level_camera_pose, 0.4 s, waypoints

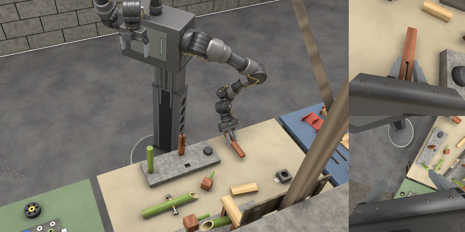R -156 897 1259, 0 100 0, 88 0 -47, 110. L 378 1503 1235, 29 73 -62, -90 -1 -43, 29. Base. Camera 1551, 2 72 69, 100 -3 0
R461724565500600500588500453110 L594876559529573438410499457029 B500500500

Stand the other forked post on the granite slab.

L578853548510596475409499458015
